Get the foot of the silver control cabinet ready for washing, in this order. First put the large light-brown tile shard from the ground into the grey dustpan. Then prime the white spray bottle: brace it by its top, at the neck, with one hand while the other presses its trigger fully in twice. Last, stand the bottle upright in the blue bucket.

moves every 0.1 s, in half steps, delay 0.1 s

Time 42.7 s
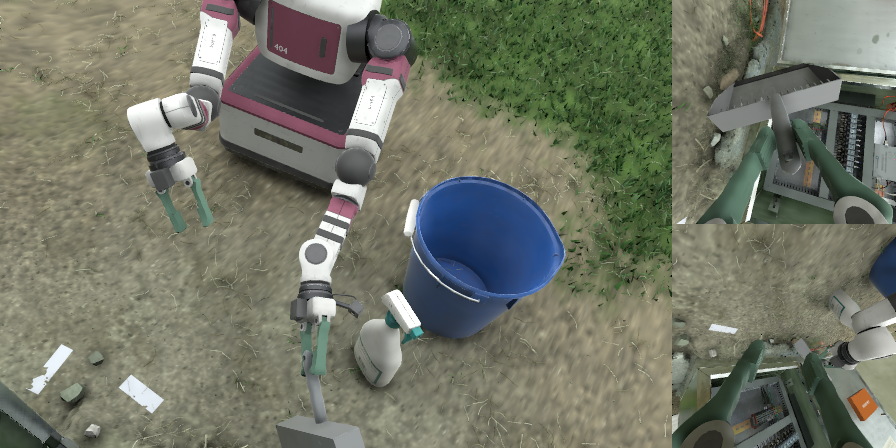C553 R458717410540574446587450496048e450709490 L520727340503523403537409480021e538708450

L507494511500490502500
L507494511500492502500
L507494511498492502500
hold
hold
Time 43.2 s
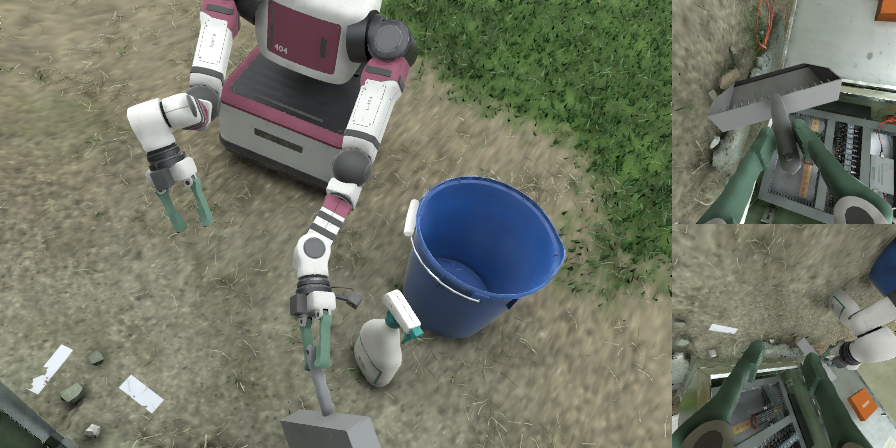C553 R458717410540574446587450496048e450709490 L522726343510524403541410482021e537710452

hold
L504498503499496504500
L509496509497490510500
L513494510498486514500
L515494510498486518500
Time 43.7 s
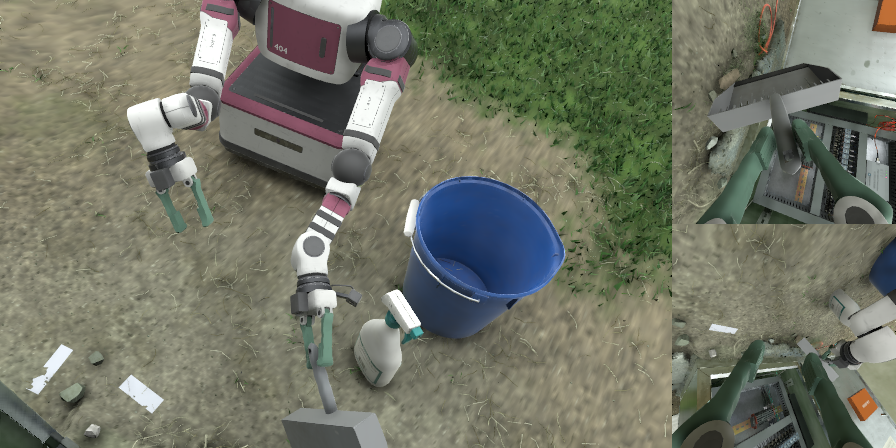C553 R458717410540574446587450496048e450709490 L523726344514524404546413485021e537711453

L516494512496486519500
L516494512496484517500
L516494512498484518500
L518492512498484518500
L520490512500484518500
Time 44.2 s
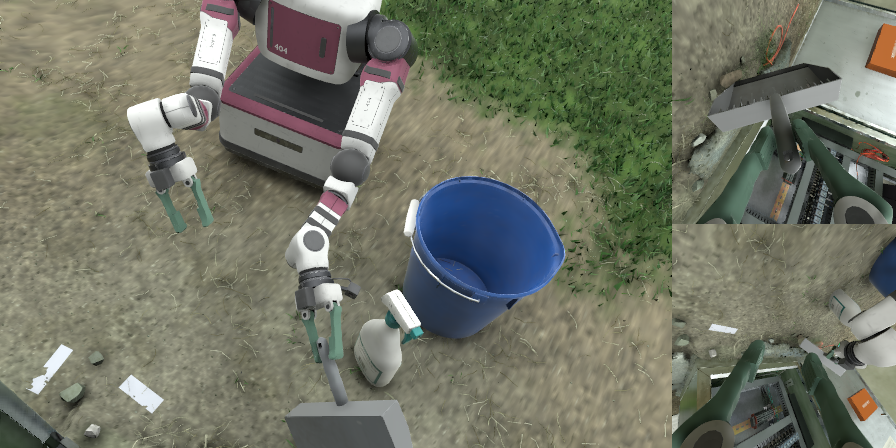C553 R458717410540574446587450496048e450709490 L527724347523528407563423493021e537713454

L522486513502484518500
L524480513504484516500
L526478513506484515500
L526476513506486515500
L526478511508486515500
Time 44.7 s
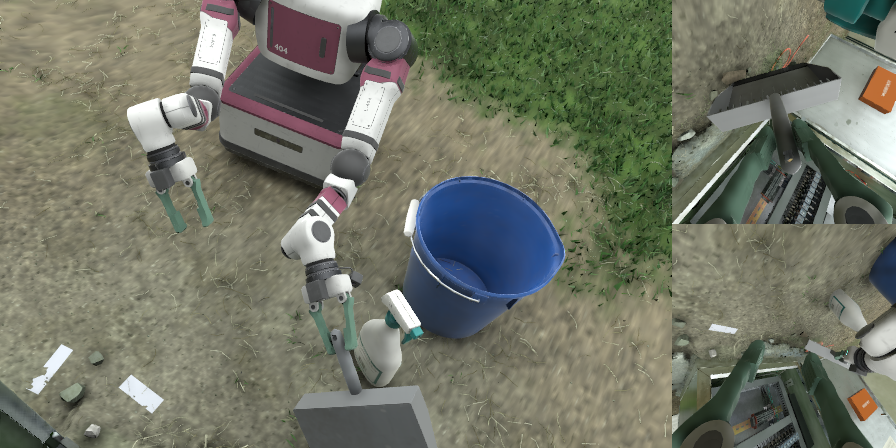C553 R458717410540574446587450496048e450709490 L533721350531536412575434499021e537712454

L523478509510486515500
L523474509510486515500
L523472507512486515500
L521476505512486513500
L517478506509490509500
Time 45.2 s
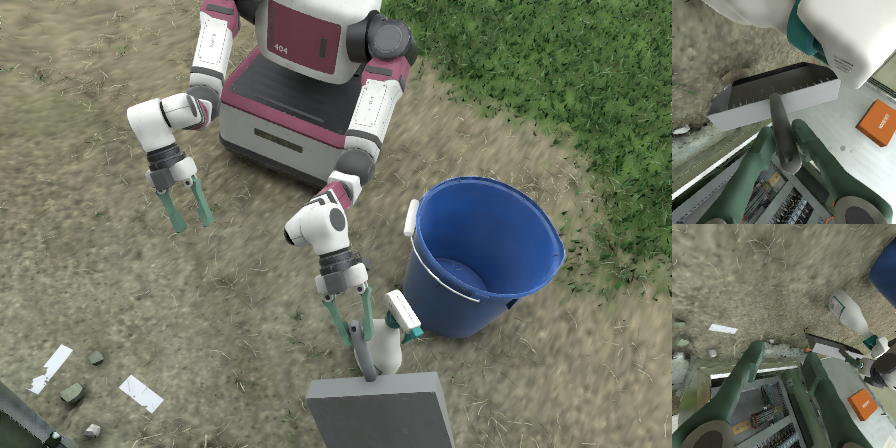C553 R458717410540574446587450496048e450709490 L540715353535551422584446502021e538707450

L513484504507492507500
hold
L502496502
hold
hold
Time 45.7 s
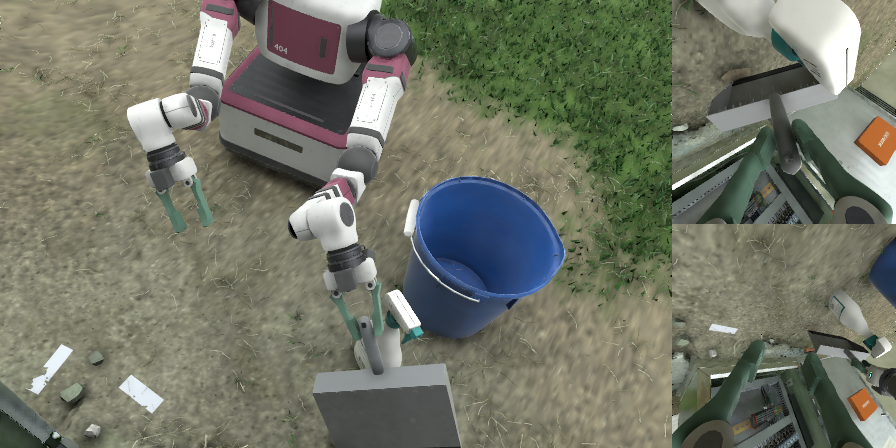C553 R458717410540574446587450496048e450709490 L543712354537558427587451505021e539703447

hold
hold
L500498498
L500500498
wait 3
R496498502494496501500 L500498502501502508500
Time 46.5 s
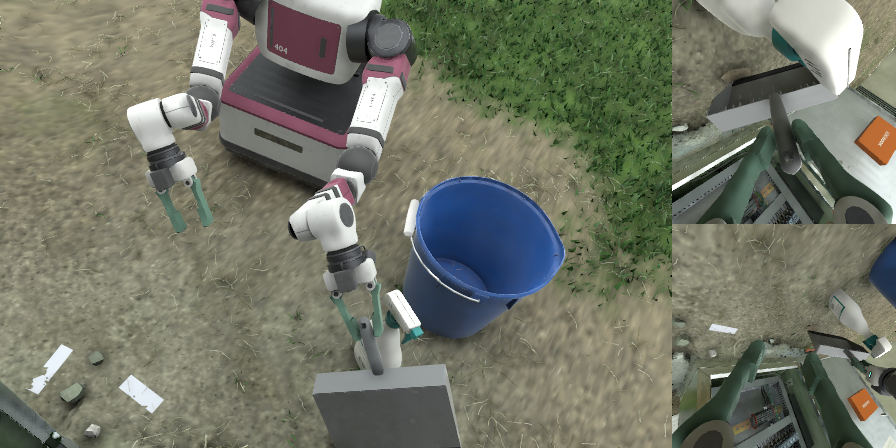C553 R458717410540574446587450496048e450709490 L543712353537558427587451505021e539703447

R494498503486492504500 L501498504504504516500
R492498503480490505500 L501496506507508521500
R492498503474488505500 L499498506507510525500
R490496503470484506500 L489504507504512528500
R488496504470484504500 L479512507502512528500
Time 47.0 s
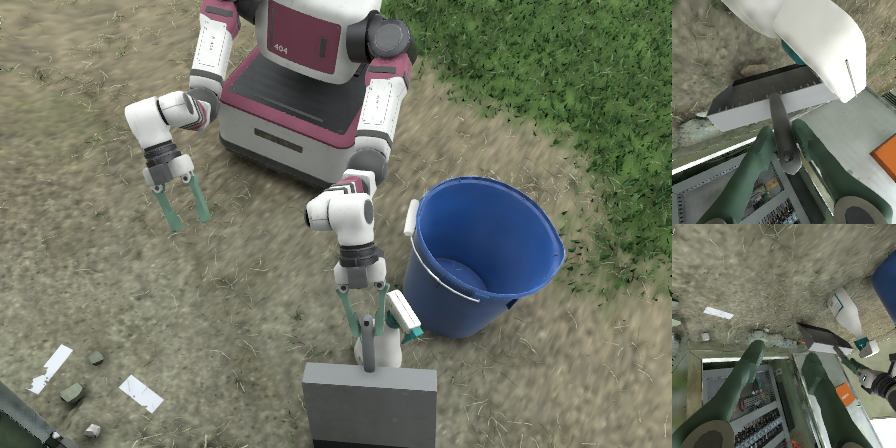C553 R456716410543566438588455512048e449713493 L542712355519568429595469495021e544703446

R486498504470484504500 L470520506500512528500
R488496504469484506500 L465522507497510527500
R489496505469484506500 L469514508501500522500
R489496505469482506500 L473502511504488518500
R489496505469482506500 L473492511504478512500
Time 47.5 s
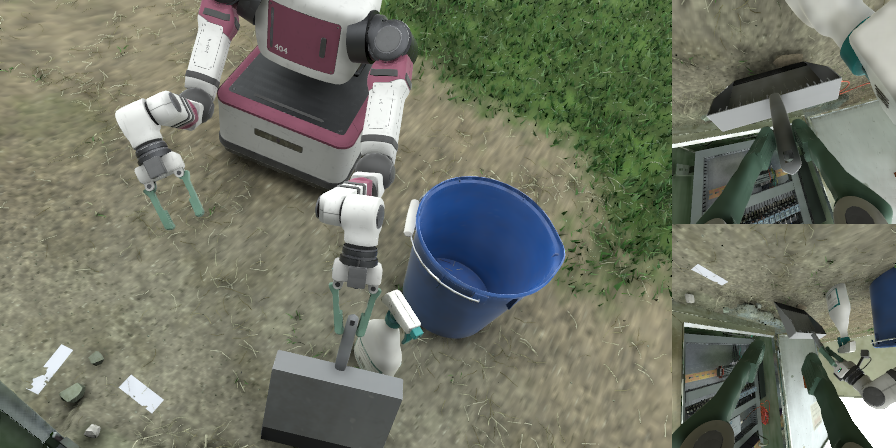C553 R452715412551547428586469541048e443721502 L533717357498572430599495491021e548707447

R491496505470484504500 L471492512503470508500
R489498505470484504500 L467496508502468504500
R489498505470484506500 L461500507500468502500
R489496505469484506500 L456500506498468502500
R491496507469482506500 L456500506498470502500
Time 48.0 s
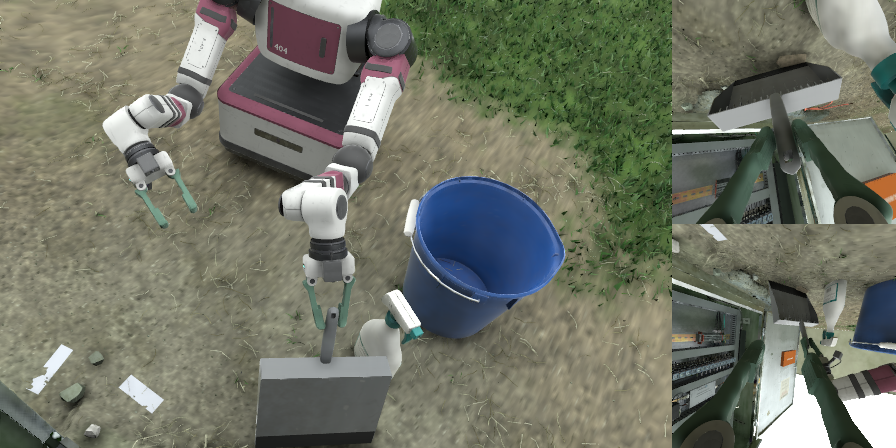C553 R449714413561528426579489560048e435724508 L524716360517572433598498522021e533702448

R491498507470482506500 L454502506498470500500
R489496505470484506500 L453504508496470501500
R489498505472484506500 L448502521496474501500
R491496505474486505500 L450500535498478502500
R493496505480490503500 L461496539500486502500
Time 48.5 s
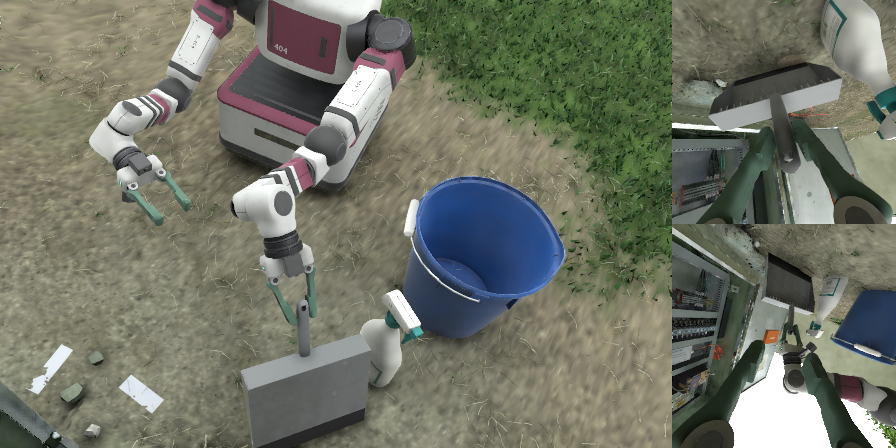C553 R447714415570514430570509571048e429722510 L512717364533571438589498546021e520692450

R497498504486494502500 L474496534502496502500
R498498502492496501500 L486498520
hold
R500500500
hold
L498498502500500502500
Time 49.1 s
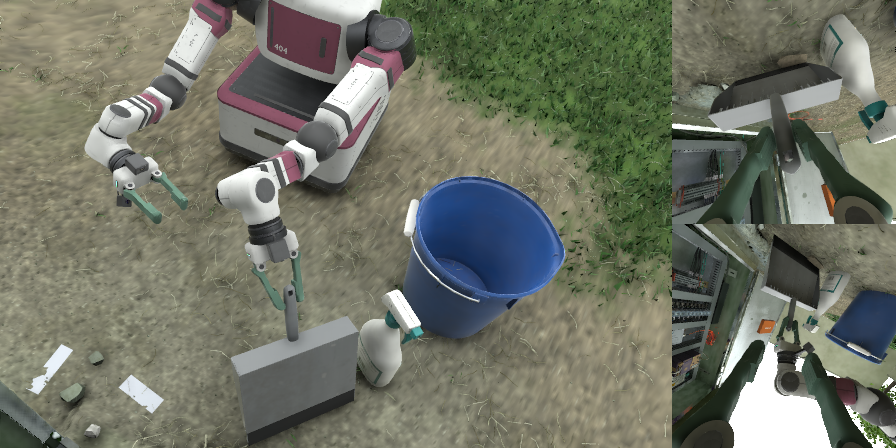C553 R446714415573508432566517573048e426721511 L507716370535572440587498549021e516693453

L490494517502500504500
L482492533506502503500
L481488539511506507500
L486482536515510508500
L495480525517512508500
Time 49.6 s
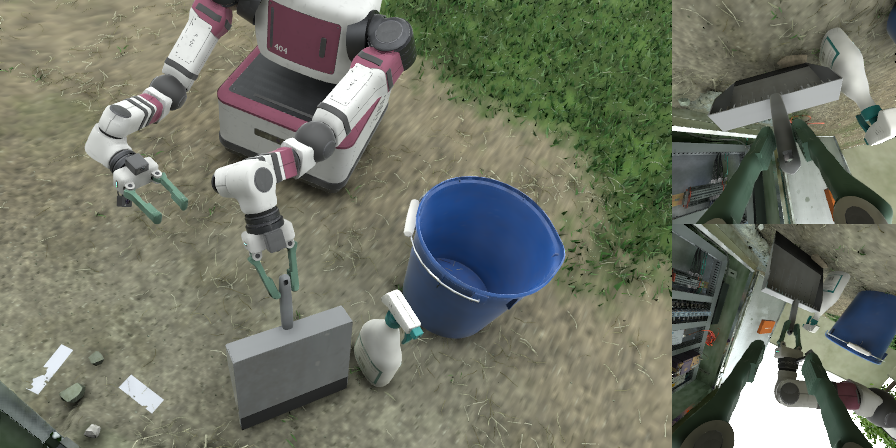C553 R446714415573508432566517573048e426721511 L503714377530577444589498546021e515696455

L504478512519512506500
L507480507519512506500
L507480505517512506500
L508482499517512506500
L506486497519512504500
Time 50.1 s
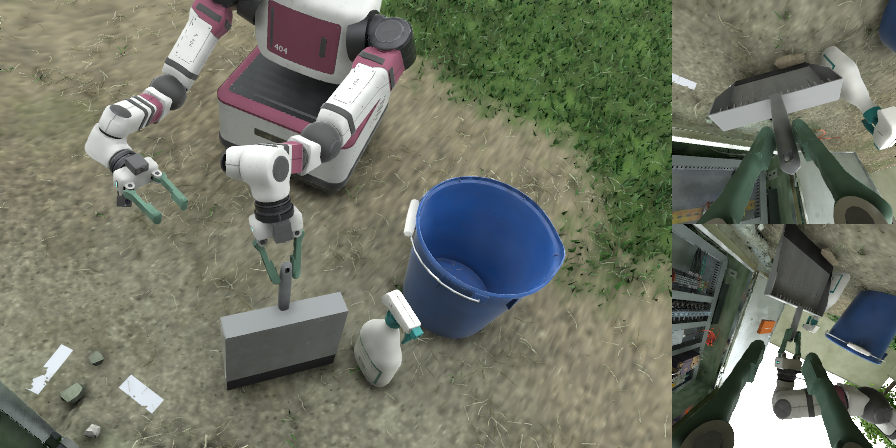C553 R446714415573508432566517573048e426721511 L504709380519588457594497534021e519689449

L504488498519512504500
R502498498 L504490498517512504500
R513496488500502502500 L502492502516512502500
R527492474501506504500 L497494506516512502500
R543486460499510506500 L497494508514510502500
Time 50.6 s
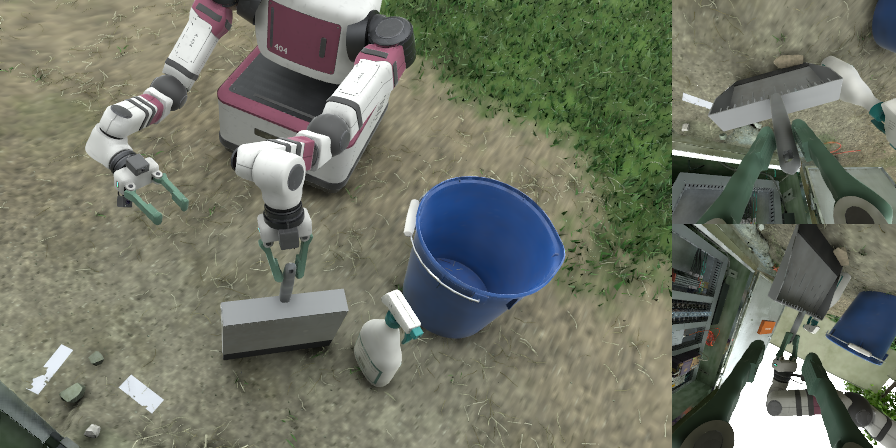C553 R448713413572509431567517572048e429721508 L505707380512595473597494522021e520678446

R554484451499512506500 L495496509510508503500
R561484444499516506500 L484490502501500504500
R565482439499516508500 L469484498495492509500
R567480437499516508500 L453474498492486513500
R565480437499516508500 L443468495488484518500
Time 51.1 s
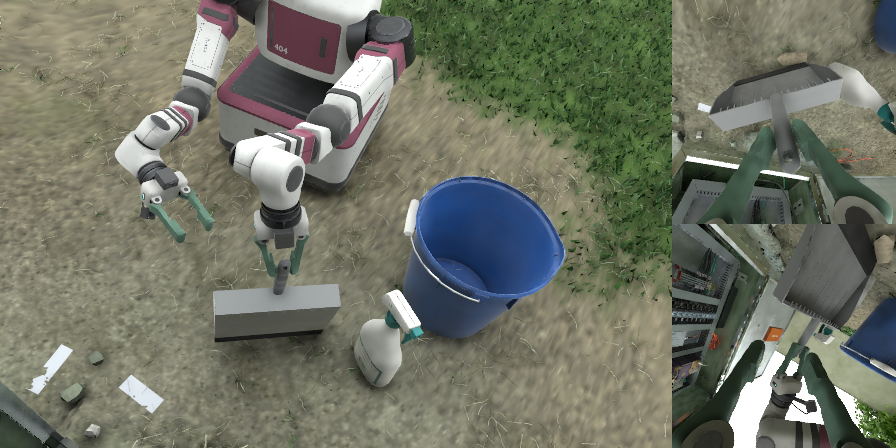C553 R464709398562512423574522563048e448718497 L500704381506597476598499522021e518672446

R559482444499516506500 L439466494486484518500
R552484451499514506500 L443468495488484518500
R540488463499510506500 L455474498492486513500
R527492474501508504500 L469482498493490509500
R514498486 L484490498497496506500
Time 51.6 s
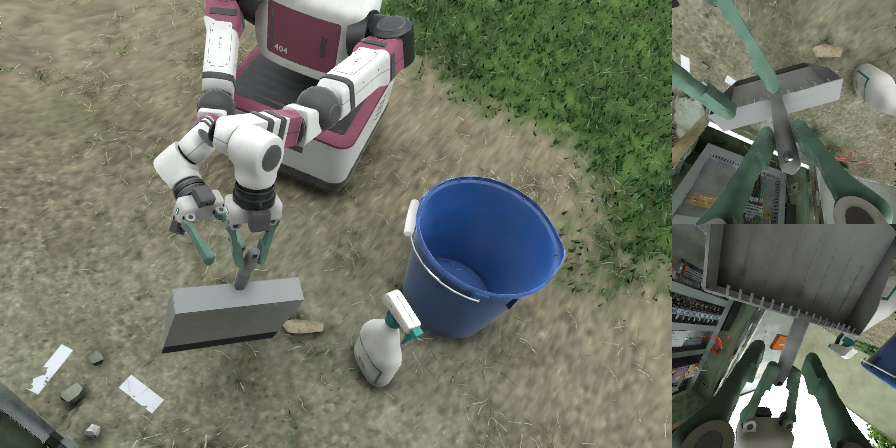C553 R478705385552515416579528554048e460710490 L486697380497594467592516535021e513665450

hold
hold
hold
R507502489498502498500
R515504478498504498500
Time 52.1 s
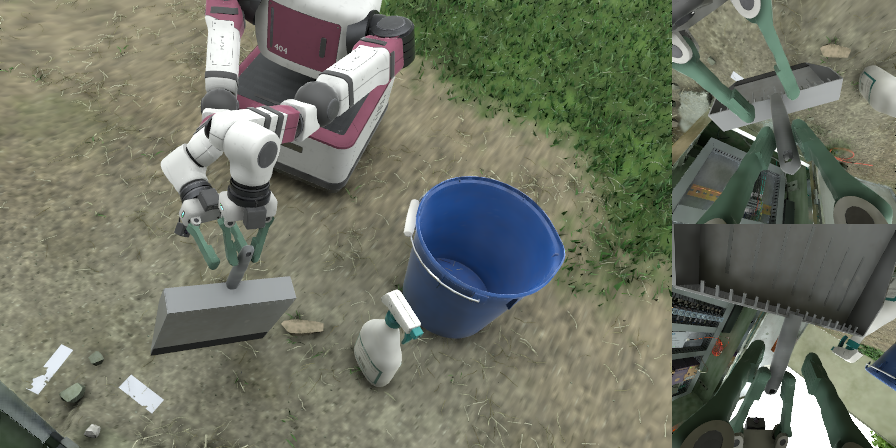C553 R479705383551515415580528553048e461709489 L484696380495594467592518536021e513665450

R520504469500504498500
R522504467500504498500
R519504471
R511502478
R504502487
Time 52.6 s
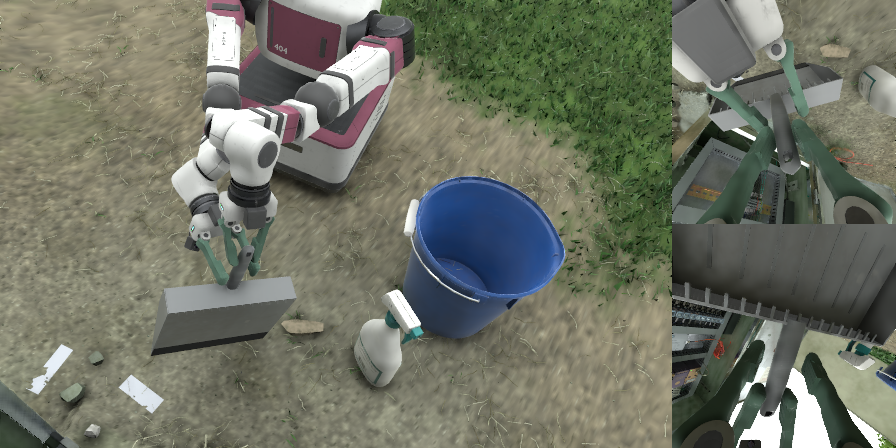C553 R484706375549514414582527551048e462700484 L484696380495594467592518536021e513665449

hold
hold
R500498500500500500460
R500498500500500500460
R500498500500500500460
hold
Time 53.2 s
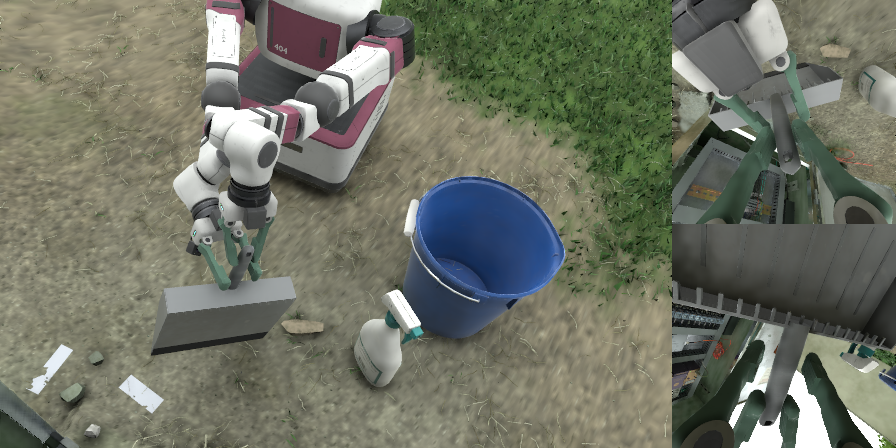C553 R485706374549514414582527551048e462699484 L484696380495594467592518536021e513665449

R500500500500500500460
R500500500500500500460
hold
hold
R500498502
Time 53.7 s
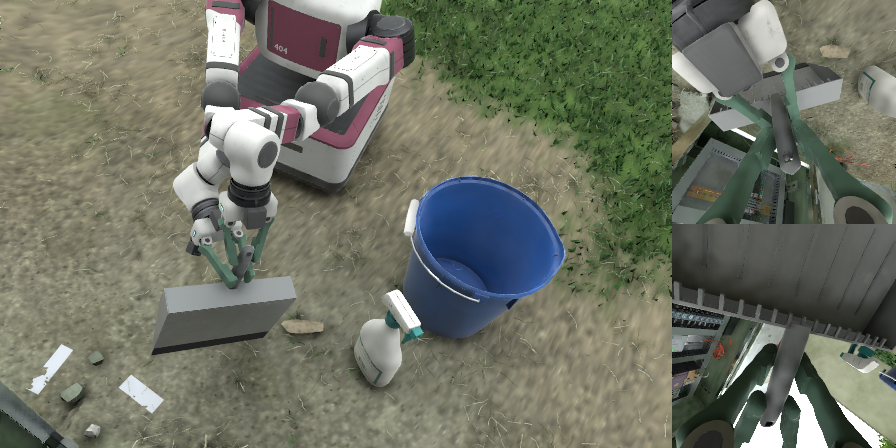C553 R484706374549514414582527551019e462699484 L484696380495594467592517536021e513665449

hold
hold
hold
L500500498498500500525
hold
hold
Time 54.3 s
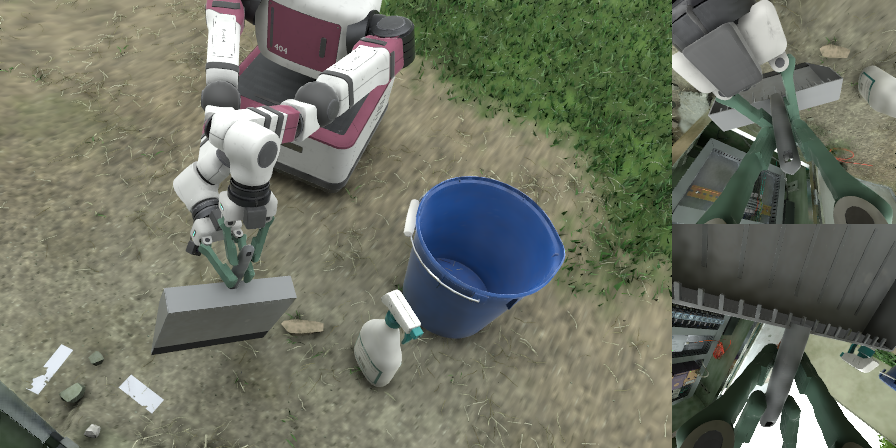C553 R484706374549514414582527551018e462699484 L484696380495594467592517536021e513665449

hold
hold
hold
R500498500
hold
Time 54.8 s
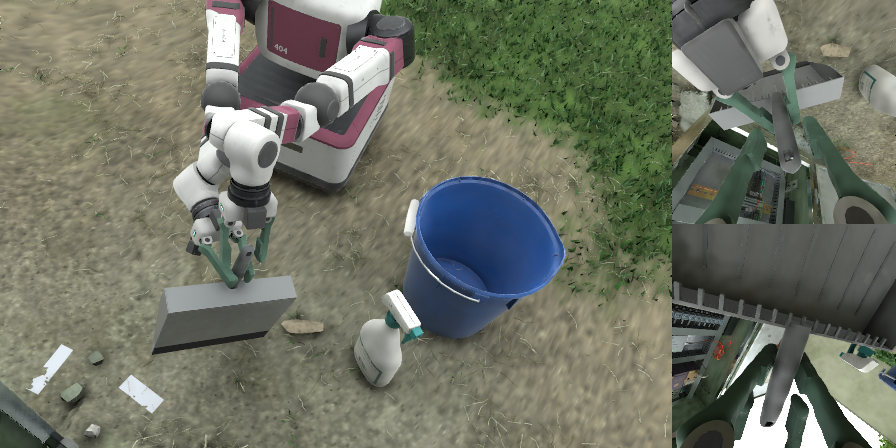C553 R484706374549514414582526551018e462699484 L484696379495594466592518536046e513665449

L500488502500500500515
L501468508
R496500501500502498500 L505446511
R490502501505506495500 L509430511500496502500
R484506504511508493500 L515434504501492506500
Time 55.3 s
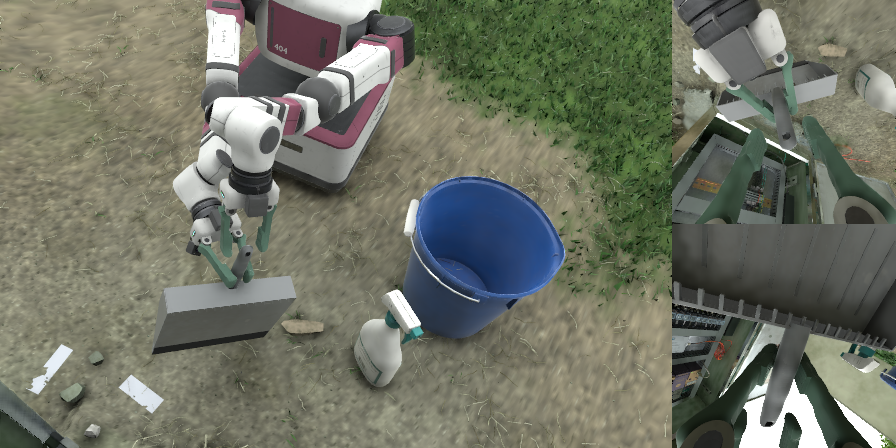C553 R484707374548514413583525550018e462699484 L485688381495594466592518536047e513662450

R478510505513512488500 L523458491501488510500
R472516506516514486500 L530478482502484514500
R469516506520516483500 L530482480500482516500
R465516507522518481500 L530486480500482514500
R463516509520520481500 L528494482502482514500
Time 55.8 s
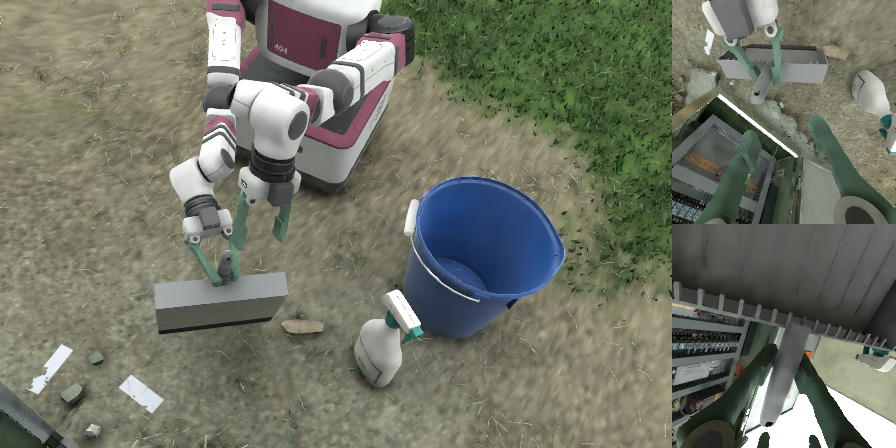C553 R476711376538524411592503540018e463704486 L493678377488593466582529550061e519655447

R461512511520520483500 L524504485504484512500
R459510513520522483500 L519520490505484509500
R458510516520524485500 L516534496507484507500
R458512518521524487500 L512544498509484505500
R460510519519524488500 L508546501509486505500
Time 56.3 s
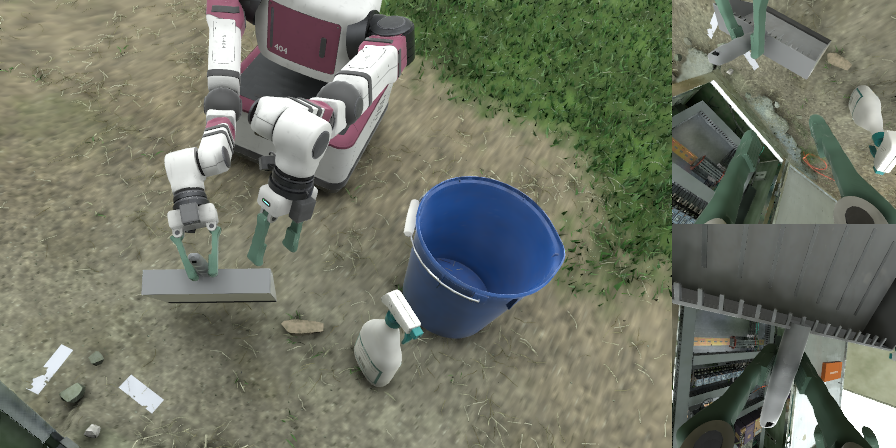C553 R465714380525536410597484521018e463707488 L498683375485594469571532563061e523659444

R461512523519524488500 L508548503509486505500
R463516523521524487500 L510550503509484505500
R463516523521524487500 L508548503509484505500
R467520524521524487500 L508548503509486505500
R471524524521524487500 L508550503507486507500
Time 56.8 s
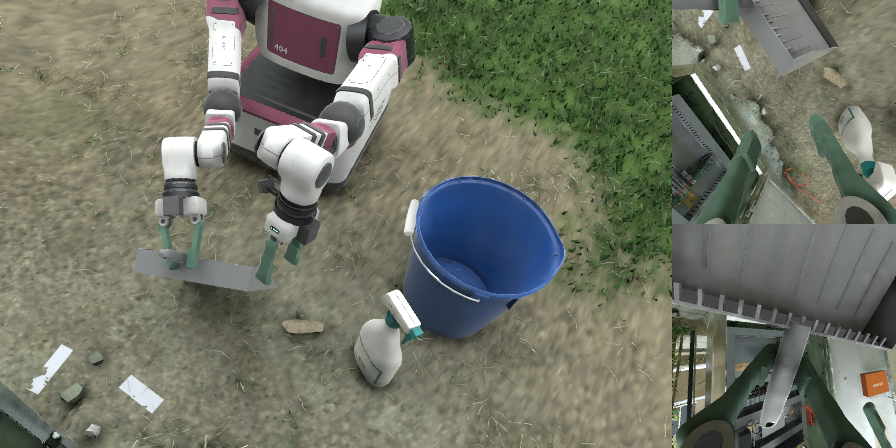C553 R454719387509552415595469491018e462710490 L500698375485596475558529576061e526671442

R473526522521526487500 L511550505507484507500
R474528519519526488500 L513550504509484505500
R477528521518524486500 L511548505509486505500
R478530521518526486500 L511550505507486505500
R478532521516526486500 L511550507507484505500
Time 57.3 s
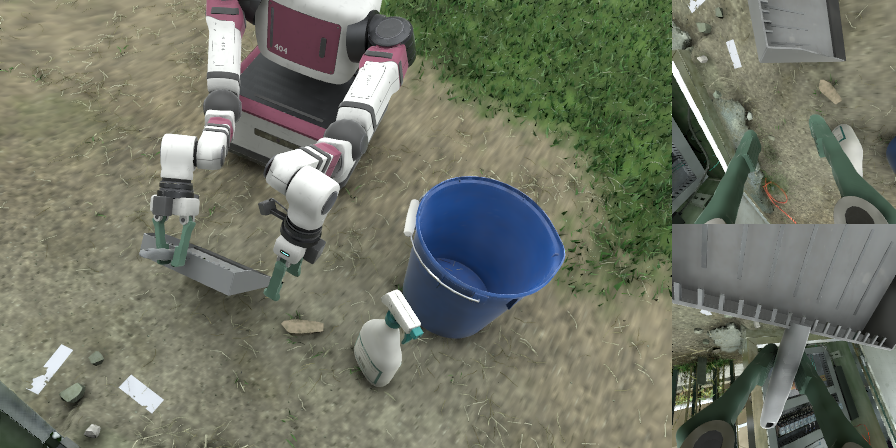C553 R447727393497566425584461462018e462710490 L503712376483596480545526586061e530682442

R478534519516526486500 L511550507509484507500
R478536521516528486500 L511548507509486507500
R478534521517528488500 L511548509507486505500
R479536523517526488500 L511548509507484505500
R479536525517528488500 L511550509507484507500
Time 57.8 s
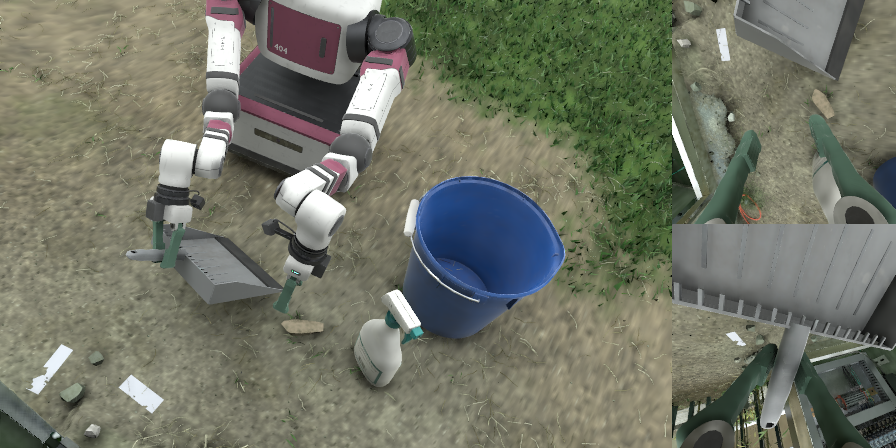C553 R440737399488577438565459436018e461710490 L506726378480597484530521593061e534692443

R481540527517528488500 L513550510507486507500
R483540526515528488500 L513548510507486505500
R486542530515528488500 L513548510507484505500
R488546532517526488500 L511548511507484505500
R490548532517526488500 L513548510507484505500
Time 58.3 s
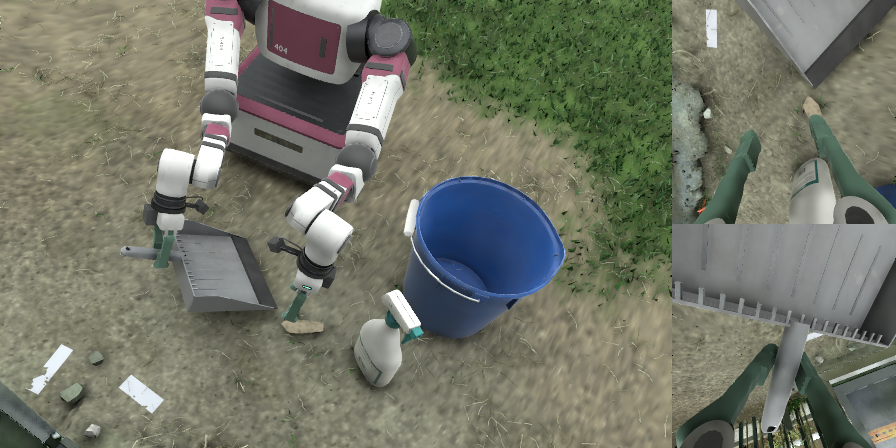C553 R436750407483587454541464416018e460711490 L510740381477596488515516598061e538701446

R494546531515526488500 L514548512507484507500
R498546533515526488500 L514548512507484507500
R502548534515526488500 L514548512507486507500
R504546534515524488500 L516548512507486507500
R506544531513522488500 L518546512507484507500
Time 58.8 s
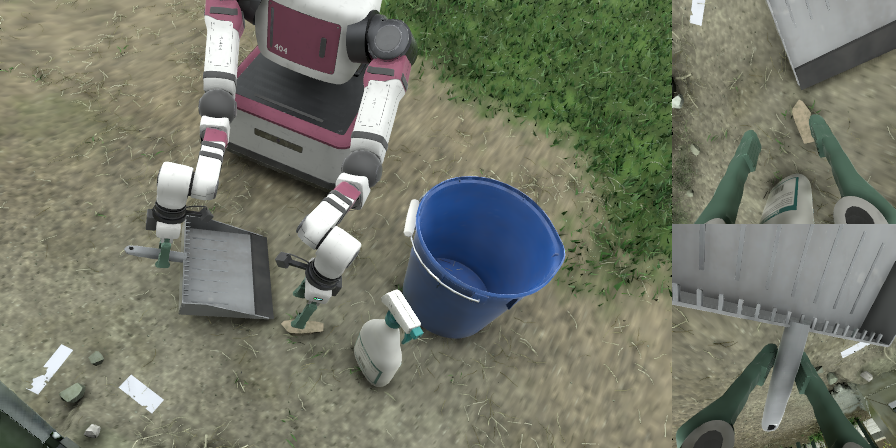C553 R436763416484595472514474405018e459711490 L514754385472596491499509600061e543709449

R506542528510520487500 L517546510507484507500
R503542520508514487500 L517546510507486507500
R502540512506508487500 L516542512505486505500
R501534506502504488500 L513538510505488505500
R500528502501500490500 L509526507505492505500
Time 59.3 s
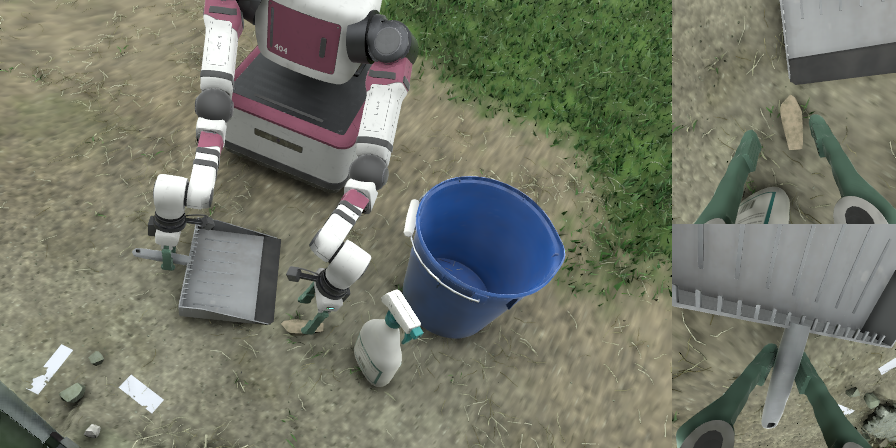C553 R437773421492598479500479402018e457710490 L518765387468594492486504599061e547714452

R500526500501498490500 L504510503502496502500
R498520500501500492500
hold
R500502502502500500500 L500500500
hold
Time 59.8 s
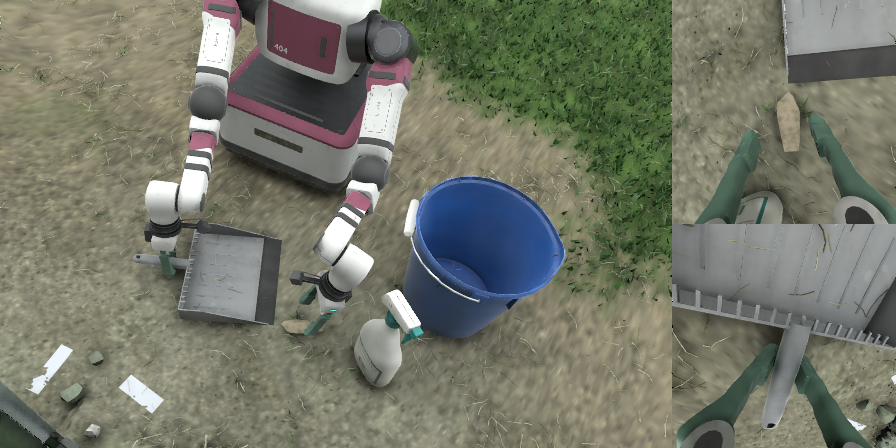C553 R436778421499598480499480402016e454706487 L519768388467594493483502599061e549715453

hold
hold
L500520500
L500540500
L500552500500498498500
R500500500 L500554498
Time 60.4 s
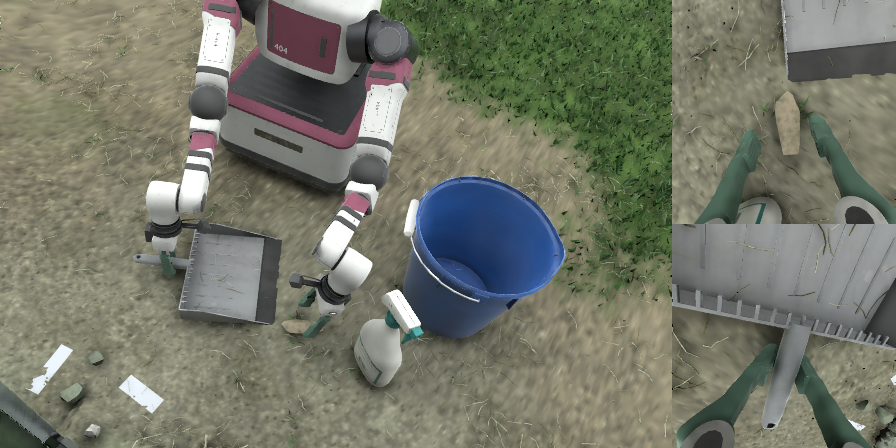C553 R436778421499598480499480402016e455706487 L519774388467594493483501599061e546714452

L500546500
L500532500
L500516500500498498500
hold
L500500500500500500500
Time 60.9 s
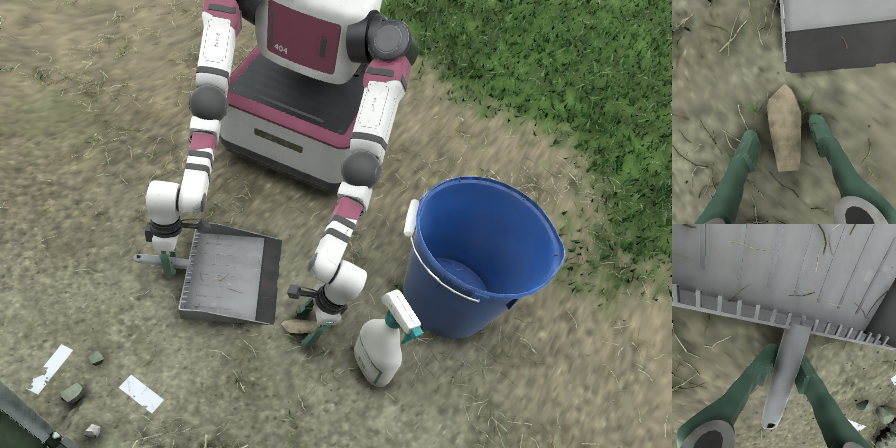C553 R436778421499598480499480402016e455706488 L519783388468594492482502598061e542709450

R500500498498500498528 L502500500500500500460
L502500500500500500460
L500500500500500500460
R500500498498500500500
hold
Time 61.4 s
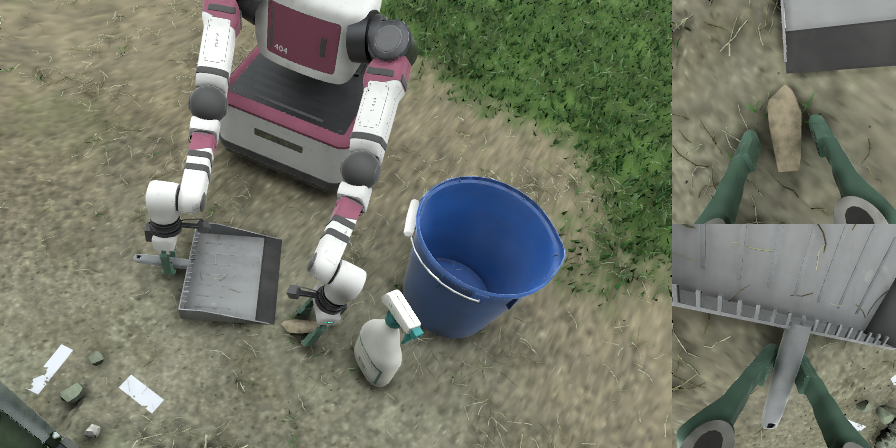C553 R436778421499598480499480402018e454707488 L519783388468594493482501598059e542709450

L500500498500500500460
L500500500500500500460
L500500500498500500461
hold
L500500500
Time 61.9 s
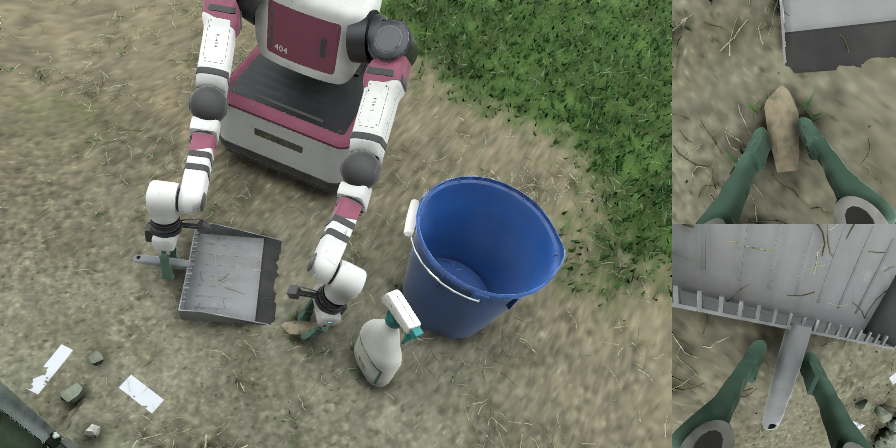C553 R436778421499598479499479402044e455707488 L519783388468594492482502598034e542709450

R500498500 L500498500
R501480504 L498484500
R499458508 L496466502
R495440511 L497454504
R491432511 L497450506
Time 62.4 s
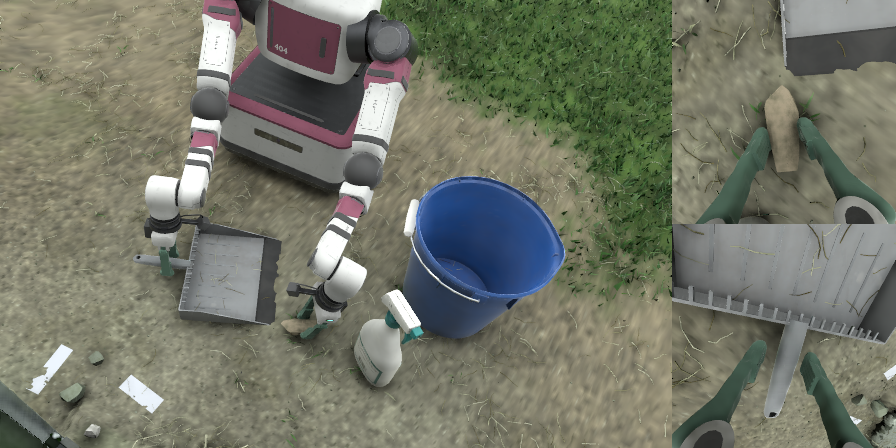C553 R436772422499598479499479402044e455713492 L519778388468594492482502598034e546715453

R489442511 L497456506
R489458509 L499468504
R493478505 L498482502
R498492500
L500500498
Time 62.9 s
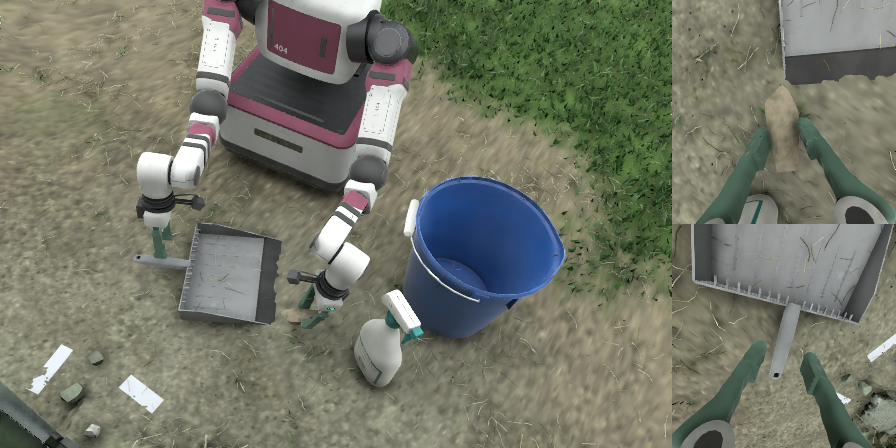C553 R434761424499598479499479402044e454714493 L518769389468594492482502598034e548716454

hold
hold
R498500502503500494460 L483500506500506500500
R495498507506498487460 L461500513502512500500
R493496511507498479460 L442502520504516499500
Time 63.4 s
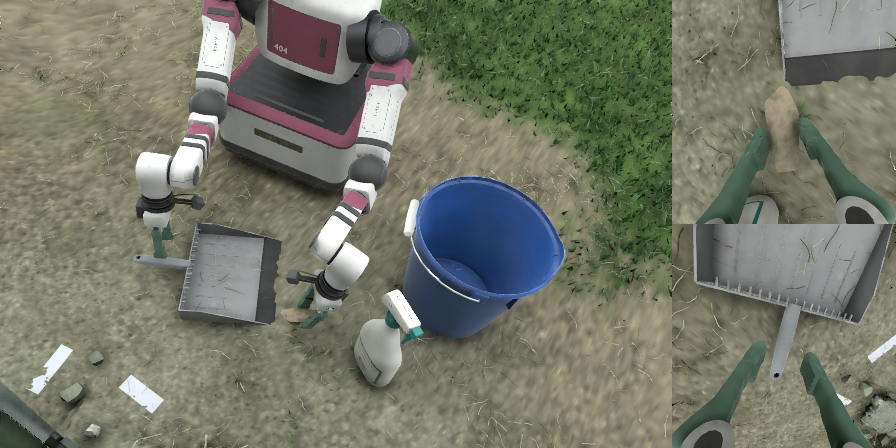C553 R434761424501598480499480402044e453713493 L517769390467594493483502599034e547716454

R494496517509498473500 L429502525504520499500
R493498523508498469500 L419502533502524498500
R494500529506500467460 L416502537502524498500
R496506535506498467500 L417504543502524500500
R499510536506498465500 L417502547500524502500
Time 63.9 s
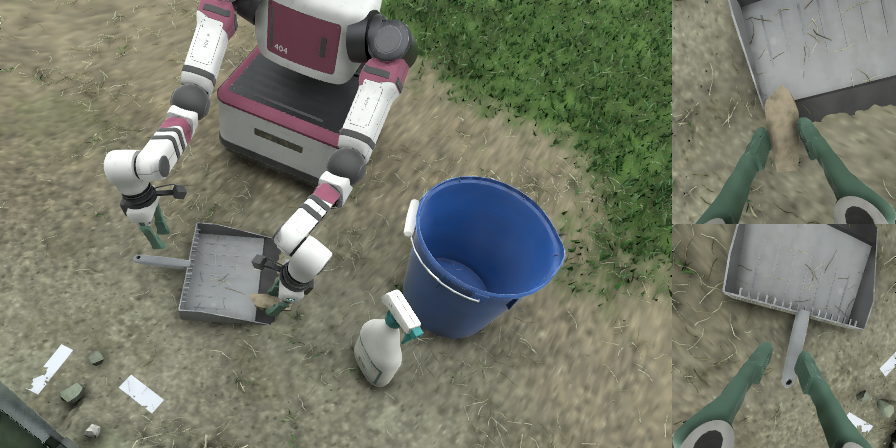C553 R432760430529595487496488401021e440712494 L494770399468595503505499600034e530712456

R499514536506498465500 L420504553500524502500
R501518536506500465500 L425508556498524502500
R503522538504500465500 L436518553496518502500
R503524540502500466500 L448528547498512502500
R505522538502502469500 L462536533
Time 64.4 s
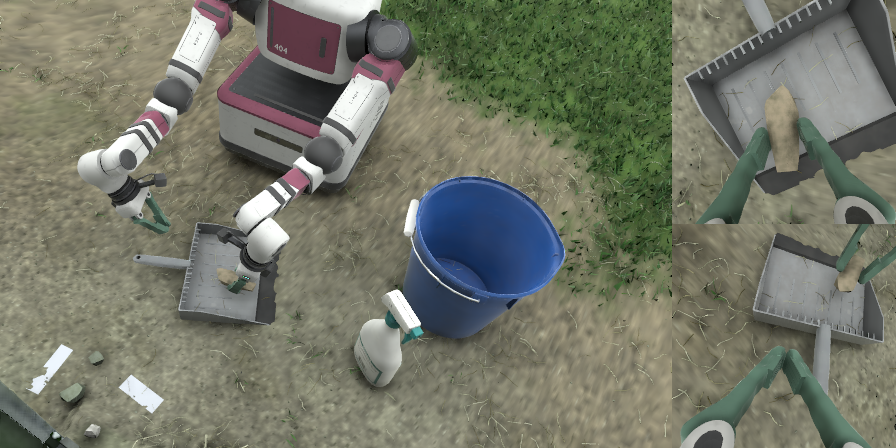C553 R432765441559581491494494400000e430713500 L474773414468594508526501597034e519713464

R505520536503502473500 L474538519
R504516530501502478500 L487530510498500502500
R503510520500502484500 L496522502
R501504510 L500512500
hold
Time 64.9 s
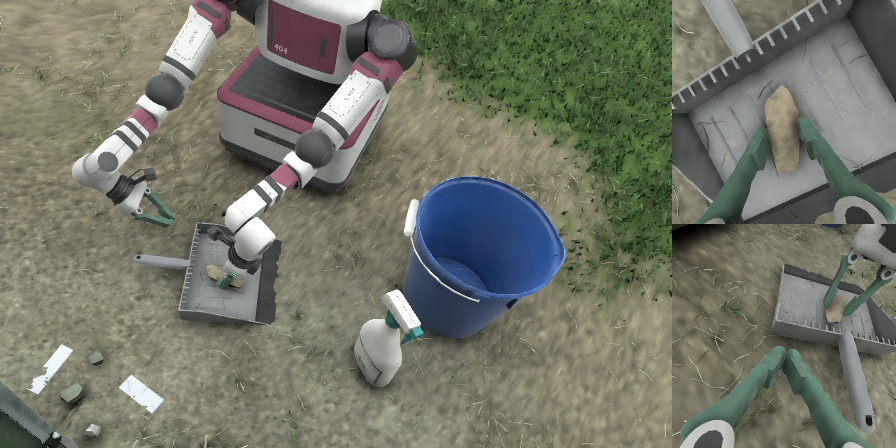C553 R433770449574567490491496401000e426714503 L470782418467594508527501596034e516710464

hold
hold
L500500500500500498521
hold
hold
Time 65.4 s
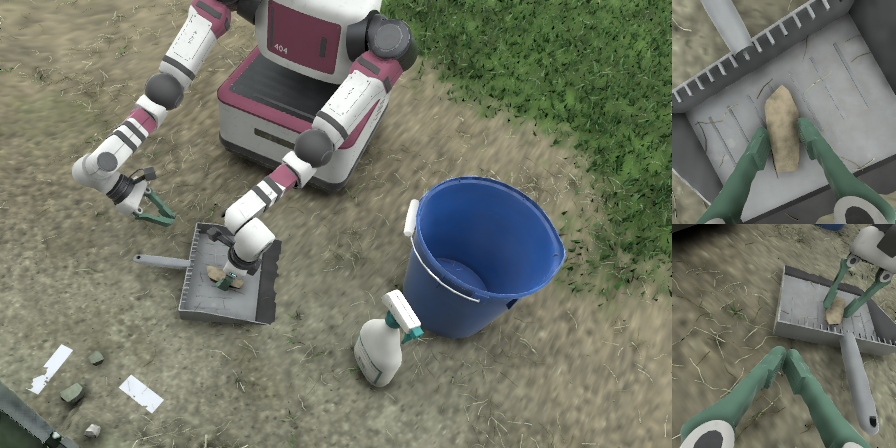C553 R434770449574567491491496401000e426714503 L470782418468594508527501596034e516710464

hold
hold
hold
hold
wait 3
R500496500 L500496500
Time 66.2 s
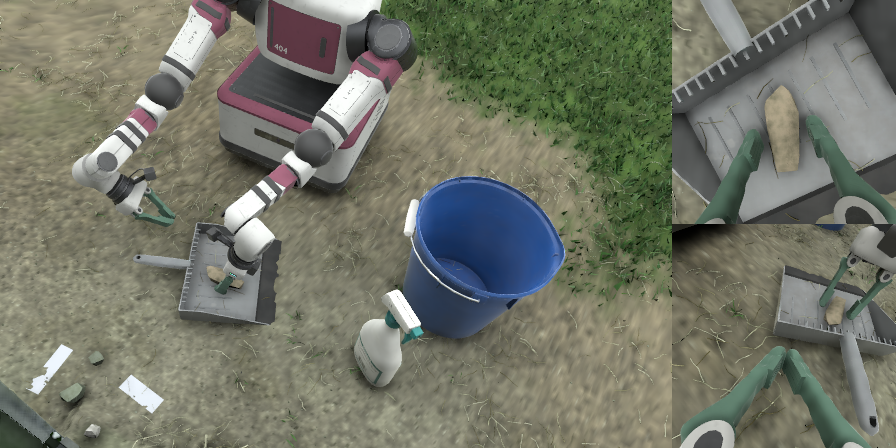C553 R434770449574567491491496401000e426714503 L470782418468594508527501596055e516710464

R500488500e500484498 L500488500e502488500
R500476500e499468496 L500476500e500472498
R500462500e500462500 L500462500e502464500
R500452500e499464504 L500452500e504466503
R500448502e499464506 L500450500e504468503
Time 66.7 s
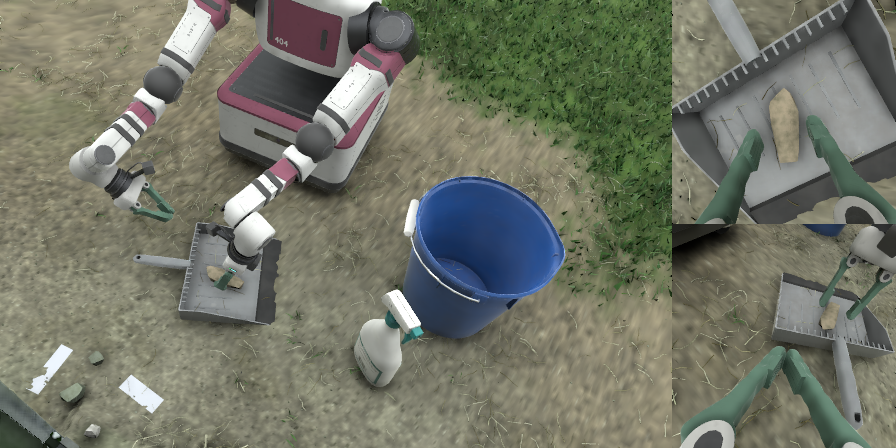C553 R434761448574567491491496400000e426707503 L470773418468594508527501596055e516703465

R500454502e499462504 L500454500e502464502
R500458500e500460500 L500458502e502462500
R500460500e500458498 L500460502e502460500
R500460500e500456498 L500462500e500458498
R500460500e500458498 L500462500e500458498
